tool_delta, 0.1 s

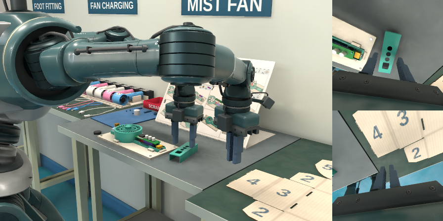R 165 354 827, 0 100 0, 52 0 -86, 10. L 54 405 1070, 0 100 0, 85 0 -53, 49. Base. Camera 452, 0 27 96, 100 0 0

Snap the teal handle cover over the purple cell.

R500500500 L501501503500500498500 B500500500
